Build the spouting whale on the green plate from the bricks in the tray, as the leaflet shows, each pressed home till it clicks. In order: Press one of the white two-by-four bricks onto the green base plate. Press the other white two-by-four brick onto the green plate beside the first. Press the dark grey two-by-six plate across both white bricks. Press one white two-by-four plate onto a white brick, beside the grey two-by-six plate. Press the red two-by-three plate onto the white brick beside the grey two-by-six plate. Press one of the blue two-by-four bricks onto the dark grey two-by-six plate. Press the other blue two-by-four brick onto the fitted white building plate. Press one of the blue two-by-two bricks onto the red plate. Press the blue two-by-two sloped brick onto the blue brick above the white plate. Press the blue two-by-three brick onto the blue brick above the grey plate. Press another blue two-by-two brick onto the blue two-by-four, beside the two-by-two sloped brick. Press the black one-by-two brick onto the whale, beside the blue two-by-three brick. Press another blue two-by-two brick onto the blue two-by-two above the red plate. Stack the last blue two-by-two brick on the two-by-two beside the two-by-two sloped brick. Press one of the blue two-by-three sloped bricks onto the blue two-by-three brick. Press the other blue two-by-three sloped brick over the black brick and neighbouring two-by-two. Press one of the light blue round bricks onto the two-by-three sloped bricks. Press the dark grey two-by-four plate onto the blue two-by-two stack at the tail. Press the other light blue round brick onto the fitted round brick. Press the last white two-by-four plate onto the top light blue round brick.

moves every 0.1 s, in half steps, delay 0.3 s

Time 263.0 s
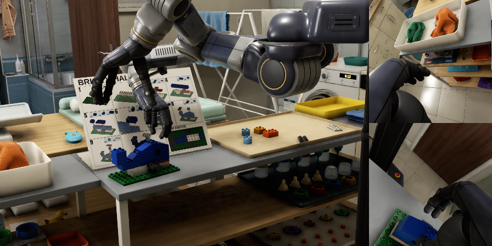C515 R479590578500600500562500422038t515520624i524573625m506573625r490540565l479539558e530532619 L469547489500600500592500460096t515512623i521394624m504394625r487393622l472396602e508521544

Re498538494
Re497532493
hold
hold
hold
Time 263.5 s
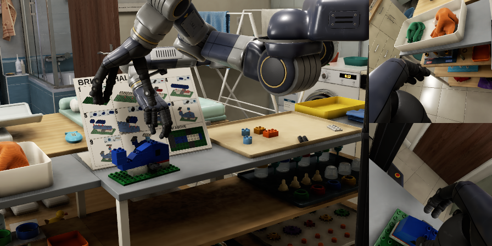C515 R479591578500600500562500422038t515520624i524573625m506573625r490540566l478539559e531540619 L469547489500600500592500460096t515512623i521394624m504394625r487393622l472396602e508521544

R520486514500510500500
R539474530500520500500
R556474547500530500500
R566482556500536500500
R573492563500538500500
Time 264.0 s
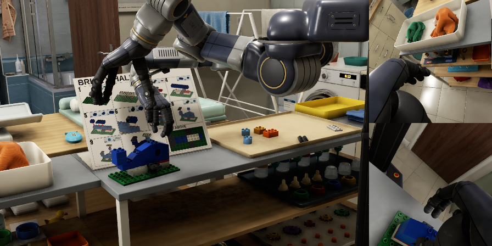C515 R482588581500600501557500417038t515520624i524573625m506573625r490540566l478539559e535541626 L469547489500600500592500460096t515512623i521394624m504394625r487393622l472396602e508521544

R574502562498538501500
R574512560498538501500e607526564
R574520560500538500500e611526552
R574522562500538500500e614526541
R574522562499538498500e616526529
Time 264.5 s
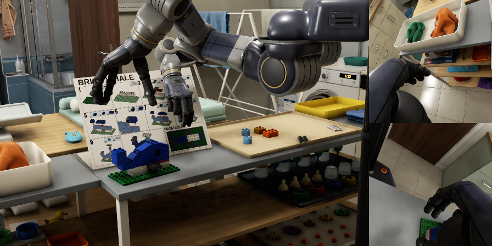C515 R503587599499600500521500402038t515520624i524573625m506573625r490540566l478539559e562547648 L469547490500600500592500460096t515512623i521394624m504394625r487393622l472396602e508521544

R574522562499538498500e618524518
R572522561500538500500e615522506
R572522561500538500500e614522496
R572522561502538499500e612520486
R572520561502538499500e609520476
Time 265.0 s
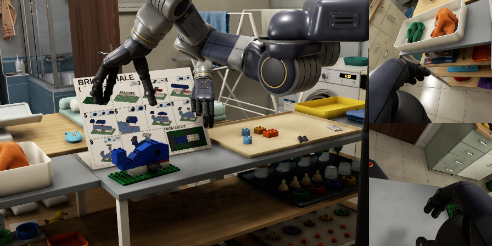C515 R523594616499600500484500401038t515520624i524573625m506573625r490540566l478539559e595554655 L469547490500600500592500460096t515512623i521394624m504394625r487393622l472396602e508521544

R571520559500538500500e603518468
R570520557500538500500e594516460
R565520555500536500500e583512458
R555520544499532498500
R542518533501526497500
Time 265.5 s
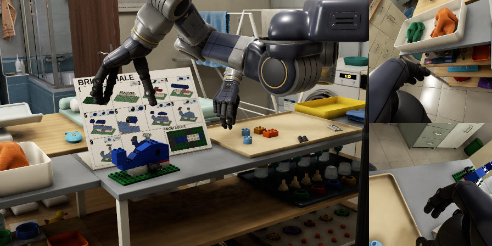C515 R542600633499600500450500413038t515520624i524573625m506573625r490540566l478539559e625560647 L469547490500600500592500460096t515512623i521394624m504394625r487393622l472396602e508521544

R523510517502514499500
hold
hold
hold
hold
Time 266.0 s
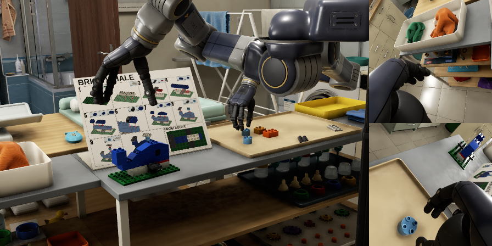C515 R550603639499600500437500422038t515520624i524573625m506573625r490540566l478539559e636562640 L469547490500600500592500461096t515512623i521394624m504394625r487393622l472396602e508521544

hold
hold
R499498496
hold
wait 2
R515516490500502500500
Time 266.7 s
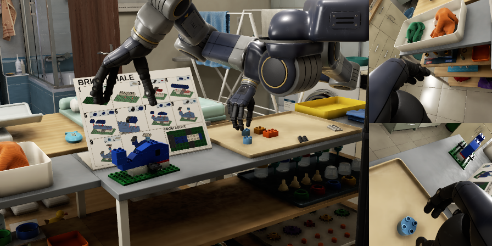C515 R549603639500600500438500422038t515520624i524573625m506573625r490540566l478539559e635562640 L469547490500600500592500460096t515512623i521394624m504394625r487393622l472396602e508521544

R527536481
R520542484
R508538493500500500500
R501526497
R499514498e498500501
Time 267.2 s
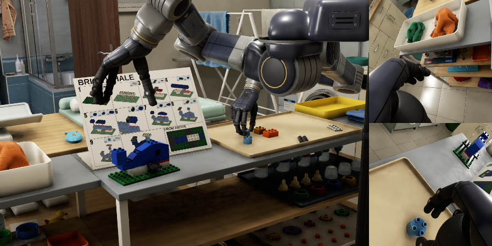C515 R553609637500600500437500422038t515520624i524573625m506573625r490540566l478539559e639566635 L469547490500600500592500460096t515512623i521394624m504394625r487393622l472396602e508521544

R499506498
R501500497
hold
hold
Rt500503500i500497500m500496500
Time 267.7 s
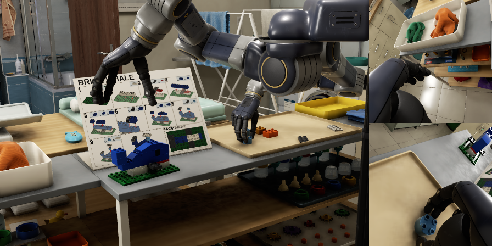C515 R553614637500600500437500422038t515520624i524573625m506573625r490540566l478539559e638567635 L469547490500600500592500460096t515512623i521394624m504394625r487393622l472396602e508521544

R501498497500498500500t500510500i500496500m500495500
R501496497500500500500i500496500m500495500
R501488497t500503500i500496500m500495500
R501466497t500497500i500496500m500499500
R496444495t500499500i500498500
R474444478500502500500t501514497i499496499m500495498r500500499l501501499
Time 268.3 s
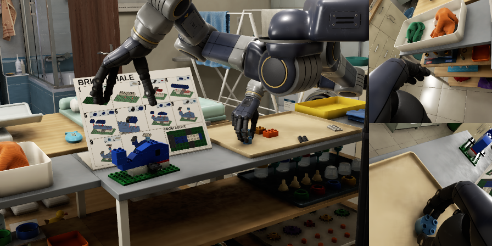C515 R553613637500600500437500422027t515527624i524569625m506569626r490540566l478539559e638566635 L469547490500600500592500460096t515512623i521394624m504394625r487393622l472396602e508521544

R450454457500504500500t502528491i499491497m500488495r500500497l501501498e464482535
R433464446500506500500t503530489i498488496m499486494l501500497e451484540
R426470440500506500500t502522493i499490497m499488495r500500497l501500497e438488540
R423472437500506500500i499489497m499487495r500500497e429492539
R425472436500508500500t502523492r500500497l500500498e422488538
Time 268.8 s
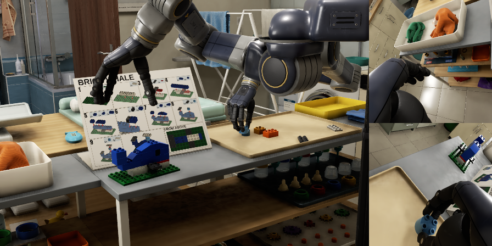C515 R545601631500600500435500424024t516528624i524567625m506568625r490540564l479539558e632562642 L469547490500600500592500461096t515512623i521394624m504394625r487393622l472396602e508521544

R425472436501508502500i498488497m500487495r500500497l500500498e419484535
R426472438501508502500t502525491i498488496m500486495r500500497l500500498e413482530
R425472436498508501500l500501498e407480524
R424472439498508501500r500501498l500501498e402478518
R424472439501508502500e399476510
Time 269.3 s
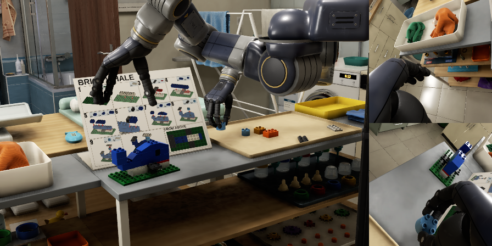C515 R524594614500600500431501428024t516528624i524566625m506568625r490540560l479539554e610558652 L469547490500600500592500460096t515512623i521394624m504394625r487393622l472396602e508521544

R426472438501508502500t502524492m500487495r500501498l500501499e398476502
R425474436501508502500e398470496
R425476436500506500500t501523492i499490497r499501499l500501499
R423480437500506500500m500488495
R424488439501508502500t501522493r499502499
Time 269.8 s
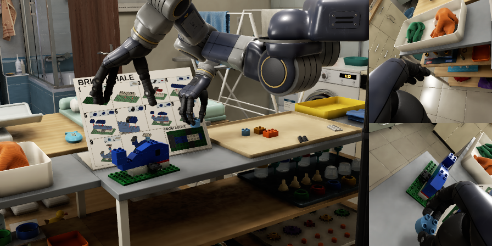C515 R503586598501600500426500433024t516528624i524566625m506567625r491541557l479541552e583550655 L469547490500600500592500460096t515512623i521394624m504394625r487393622l472396602e508521544

R428496439499508503500m500488496e416484465
R431502442499508503500e424484462
R444510453501506502500
R459514464501504502500
R478510481t502521494i498491498
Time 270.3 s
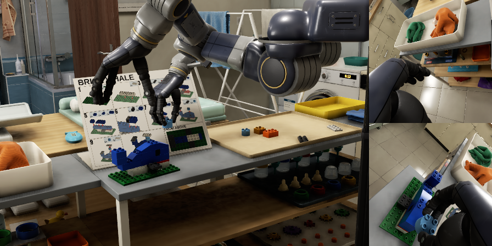C515 R481583582501600500421500438024t515528624i524566625m506567625r490543556l478542551e558545646 L469547490500600500592500460096t515512623i521394624m504394625r487393622l472396602e508521544

hold
Rm499489496
Rt502520494
Rt501519494i499492497
Rt501518494m500490496
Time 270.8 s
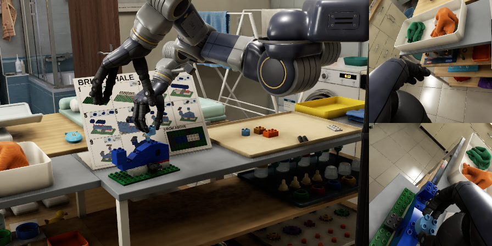C515 R473585575500600500420500440024t515528624i524566625m506568625r490543556l478542551e552545642 L469547489500600500592500460096t515512623i521394624m504394625r487393622l472396602e508521544

Rt501517495i499492498
R502500499t501519494i499491498m500489496
Rt502522492i498490497m500488495
Rt502523492
Rt502522493
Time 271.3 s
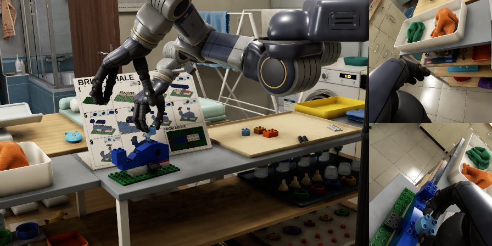C515 R473585575500600500420500440024t515528624i524566625m506568625r490543556l478542551e552545642 L469547490500600500592500460096t515512623i521394624m504394625r487393622l472396602e508521544

Rt502523492i499489497m500487495
R504506499t502524492
R506518498500496500500
R506524498
R504520499
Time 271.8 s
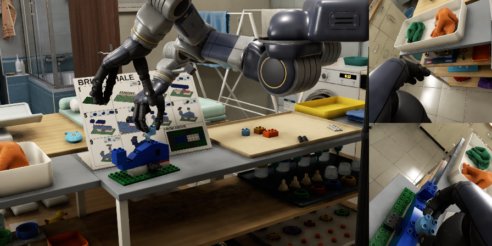C515 R474586575500600500420500440024t515528624i524566625m507567625r490543556l478542551e552546642 L469547490500600500592500460096t515512623i521394624m504394625r487393622l472396602e508521544

R504514499t502522493i498490498m499488496
R504510499
R501506497
Rt501520494i499491497m500489496
Rt501519494
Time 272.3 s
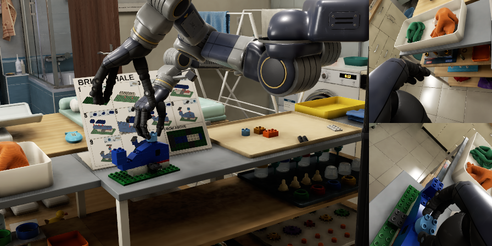C515 R474591575500600500421500439024t515528624i524566625m506568625r490543556l478542551e553549642 L469547490500600500592500460096t515512623i521394624m504394625r487393622l472396602e508521544

Ri499492497m500490496
hold
Rt502528490i498488496m499486494
R500500500t503532487i498485495m499484493
Rt503534486i498484495m499482493
R500502500
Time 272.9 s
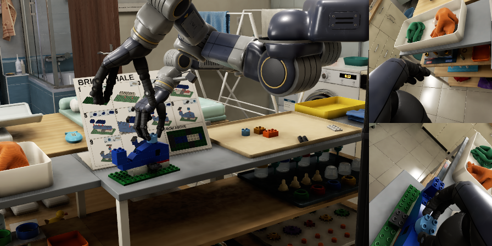C515 R474591575500600500421500439024t515528624i524566625m506567625r490543556l478542551e553549642 L469547490500600500592500460096t515512623i521394624m504394625r487393622l472396602e508521544

R502510499
R502524499
R502528499e502508499
R502522499
R502518499
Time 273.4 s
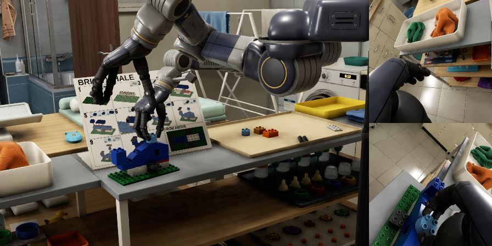C515 R474592575500600500421499439023t515528624i524565625m505567625r490543556l478542551e553550642 L469547490500600500592500460096t515512623i521394624m504394625r487393622l472396602e508521544

R502510499
R502506499
R502506499
hold
hold
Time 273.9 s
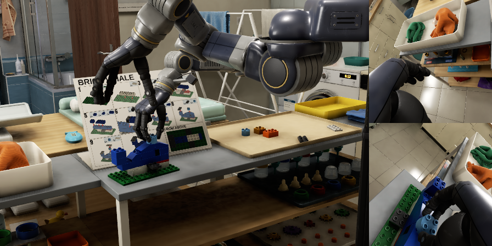C515 R474592575500600500421500439023t515528624i524565625m505567625r490543556l478542551e553549642 L469547490500600500592500460096t515512623i521394624m504394625r487393622l472396602e508521544

hold
R502504499t502518495i499492498m500491497
R502502499t500501500i500499500m500499500
Rt500498500i500501500m500501500
R502500499t500498500i500503500m500503500
R502496499t500497500i500504500m500504500
R502490499t500494500i500507500m500506500r500499502l500499501
R504466499i499505500m501504500r501497503l501497503
